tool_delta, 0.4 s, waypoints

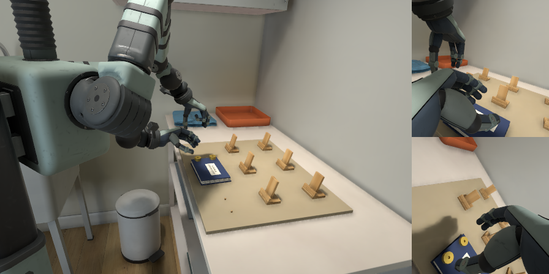R -27 307 855, 0 100 0, 88 0 47, 62, tips 13 2 104, 20 76 105, 5 76 105, -8 34 55. L -26 325 714, 87 47 -15, -29 23 -93, 37, tips 12 -14 104, 19 -64 106, 3 -63 105, -11 -63 103. Base. Camera 472, 2 38 92, 100 -4 0

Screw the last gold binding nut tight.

R501501499500500500501t500499500i500500500m500500500r499500500 L501500499500500500499t501499500i499501499m500500500r500500500 B500500500
